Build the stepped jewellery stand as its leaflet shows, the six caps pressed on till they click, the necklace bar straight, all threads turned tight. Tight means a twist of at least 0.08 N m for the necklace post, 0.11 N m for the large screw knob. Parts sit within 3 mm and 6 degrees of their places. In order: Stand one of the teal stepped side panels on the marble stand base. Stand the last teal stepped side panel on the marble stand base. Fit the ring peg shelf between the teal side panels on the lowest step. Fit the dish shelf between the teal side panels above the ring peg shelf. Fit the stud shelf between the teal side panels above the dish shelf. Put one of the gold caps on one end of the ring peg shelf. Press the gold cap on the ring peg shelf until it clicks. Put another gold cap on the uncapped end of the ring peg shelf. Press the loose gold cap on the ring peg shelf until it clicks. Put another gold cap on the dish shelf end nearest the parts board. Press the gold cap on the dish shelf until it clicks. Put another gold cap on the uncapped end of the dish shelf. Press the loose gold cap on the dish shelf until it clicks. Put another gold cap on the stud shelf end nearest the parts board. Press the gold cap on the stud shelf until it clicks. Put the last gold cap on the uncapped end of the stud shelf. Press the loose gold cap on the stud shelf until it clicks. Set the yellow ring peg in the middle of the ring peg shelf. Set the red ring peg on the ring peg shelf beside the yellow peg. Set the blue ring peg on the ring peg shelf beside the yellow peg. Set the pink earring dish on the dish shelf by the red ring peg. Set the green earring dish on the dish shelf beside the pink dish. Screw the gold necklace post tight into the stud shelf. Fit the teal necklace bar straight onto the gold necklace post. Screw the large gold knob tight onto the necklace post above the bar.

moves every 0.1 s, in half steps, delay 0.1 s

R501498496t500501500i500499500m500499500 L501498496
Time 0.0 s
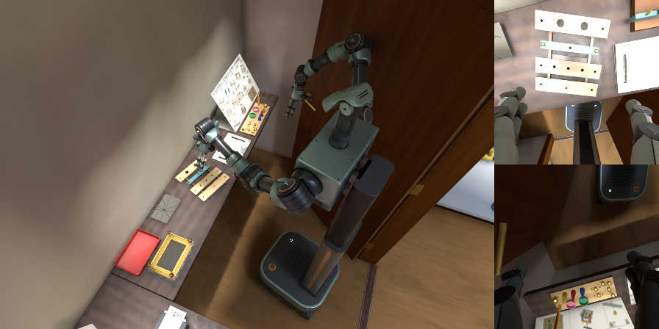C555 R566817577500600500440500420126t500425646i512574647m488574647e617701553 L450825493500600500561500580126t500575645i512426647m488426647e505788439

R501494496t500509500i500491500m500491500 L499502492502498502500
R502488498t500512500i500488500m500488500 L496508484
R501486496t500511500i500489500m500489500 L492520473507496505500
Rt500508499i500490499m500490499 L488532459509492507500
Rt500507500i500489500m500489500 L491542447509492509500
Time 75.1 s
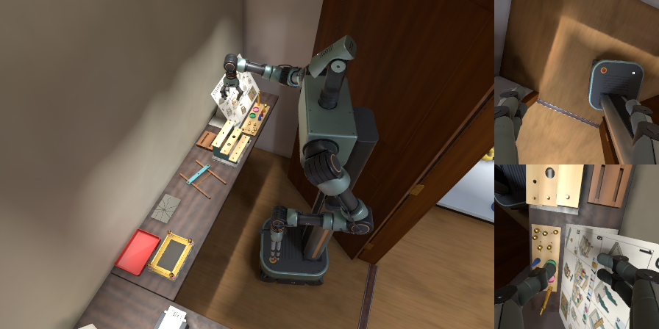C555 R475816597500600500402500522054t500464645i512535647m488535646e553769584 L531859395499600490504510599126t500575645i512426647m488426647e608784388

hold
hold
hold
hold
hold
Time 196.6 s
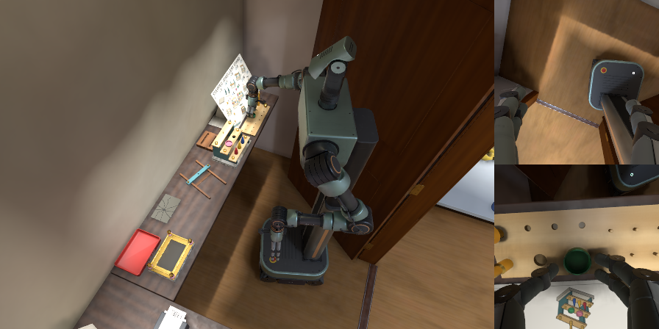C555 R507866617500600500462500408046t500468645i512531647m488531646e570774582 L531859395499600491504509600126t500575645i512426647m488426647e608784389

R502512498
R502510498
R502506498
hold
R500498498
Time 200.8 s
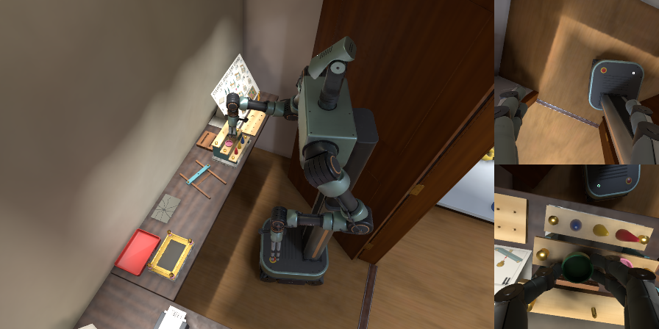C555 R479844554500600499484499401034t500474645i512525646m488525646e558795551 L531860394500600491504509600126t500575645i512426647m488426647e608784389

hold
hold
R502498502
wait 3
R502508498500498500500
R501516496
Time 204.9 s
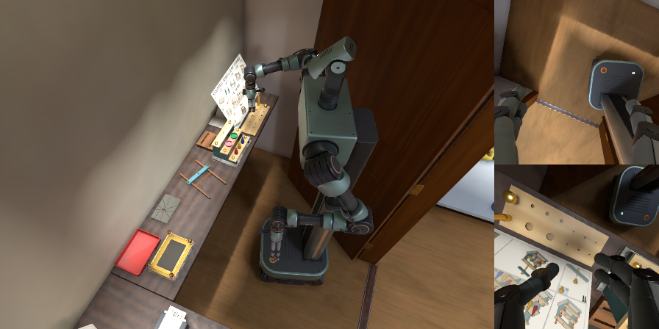C555 R503836599504600497514496401046t500468645i512531646m488531646e576748597 L531859395499600491504509600126t500575645i512426647m488426647e608784389

R530490599500484498500
R532490599498482498500
R532490599498482498500
R529494593500484500500
R527502581505486503500
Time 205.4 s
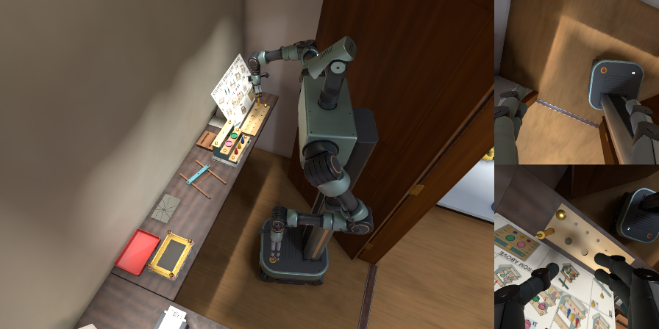C555 R511834627506600495529493405046t500468645i512531646m488531646e573742599 L531859395499600491504509600126t500575645i512426647m488426647e608784389

R522506562507488507500
R515508538509492507500
R506508515507496507500
R502512502
R502516498502500502500
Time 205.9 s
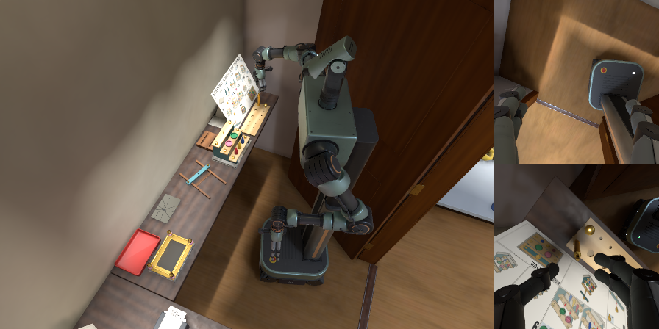C555 R517836644502600499539498408046t500468645i512531646m488531646e573745599 L531859395499600491504509600126t500575645i512426647m488426647e608784389

R500512498
hold
hold
hold
hold
hold
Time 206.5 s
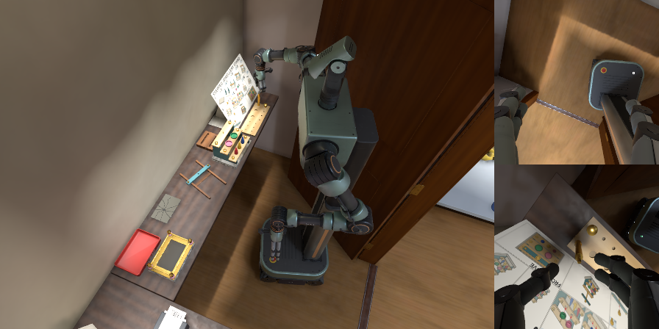C555 R517839644500600500539500408046t500468645i512531646m488531646e573748598 L531859395499600491504509600126t500575645i512426647m488426647e608784389

R501496496
hold
hold
R499498496
hold
Rt500503500i500496500m500497500
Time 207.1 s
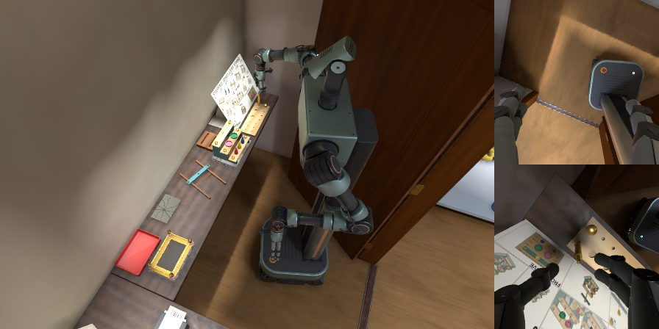C555 R517838644500600500539500408046t500468645i512531646m488531646e573748598 L531859395499600491504509599126t500575645i512426647m488426647e608784389

Rt500511500i500489500m500489500
Rt500502500i500498500m500498500
Rt500501500i500498500m500499500
Rt500504500i500495500m500496500
Rt500504500i500495500m500496500
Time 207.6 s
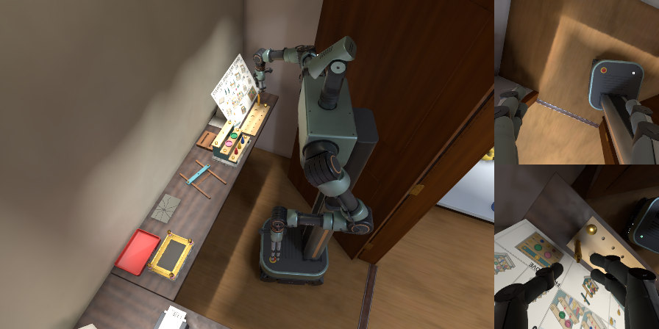C555 R517839644500600500539500408036t500473645i512526647m488527646e573748598 L531859395499600491504509599126t500575645i512426647m488426647e608784389

Rt500504500i500495500
Rt500500501i500499500m500500501
Rt500505499i500496499m500496499
Rt500502500i500499500m500497500
Rt500504499i500497499m500497499
Rt500507498i500494499m500495499
R502500498t500499501i500501501m500500501
R502514500i500502501
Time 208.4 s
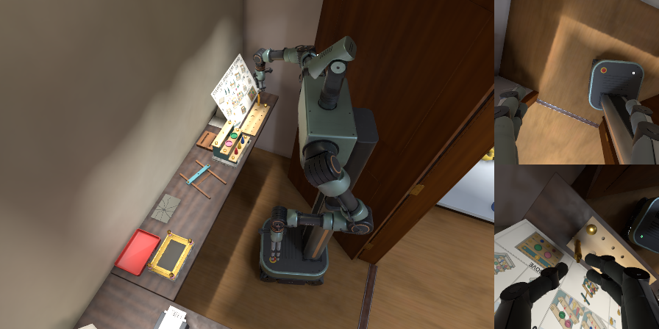C555 R517839644500600500539500408022t500480645i512519646m488520646e573748598 L531859395499600491504509599126t500575645i512426647m488426647e608784389

R502530500
R502542498
R500548498
R500550498
R500548498
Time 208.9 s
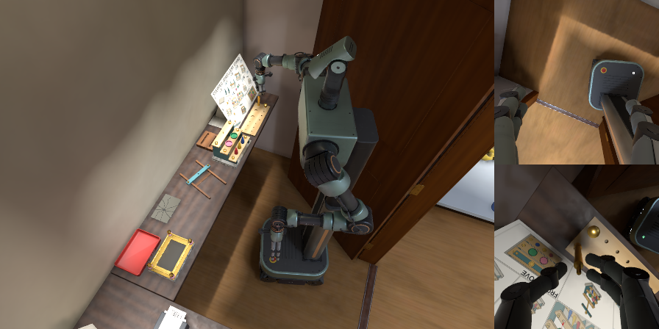C555 R517846644500600500539500408024t500479646i512519647m488520647e570758594 L531859395499600491504509599126t500575645i512426647m488426647e608784389

R502546498
R502544498
R502536498
R500526498
R500512500
